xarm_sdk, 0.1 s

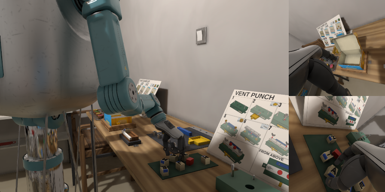R 244 -407 31, 0 0 -100, -30 -95 0, 24, tips 15 19 124, 15 74 125, 7 44 74. L 404 68 342, 0 0 -100, -100 0 0, 96, tips 15 12 123, 21 -106 124, 4 -106 125. Base. Camera -504 -581 370, 92 36 -14, 36 -93 -2
right.set_servo_cartesian([244.0, -406.6, 30.7, 179.9, -0.2, -17.5])
right.set_gripper_position(216)
right.move_thumb(14.6, 19.4, 123.9)
right.move_index(15.1, 73.8, 125.3)
right.move_middle(6.5, 43.7, 74.1)
left.set_servo_cartesian([404.1, 68.2, 341.6, 180.0, 0.0, -90.0])
left.set_gripper_position(850)
left.move_thumb(15.2, 12.0, 123.1)
left.move_index(21.2, -105.7, 124.2)
left.move_middle(4.1, -106.2, 125.3)
base.move(0.0, 0.0, 0.0)

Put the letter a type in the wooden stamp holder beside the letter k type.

right.set_servo_cartesian([243.9, -406.7, 30.8, 179.9, -0.2, -17.5])
right.set_gripper_position(151)
right.move_thumb(15.6, 24.4, 123.9)
right.move_index(15.1, 68.8, 125.2)
right.move_middle(6.5, 43.6, 73.5)
left.set_servo_cartesian([404.0, 68.2, 341.6, 180.0, 0.0, -90.0])
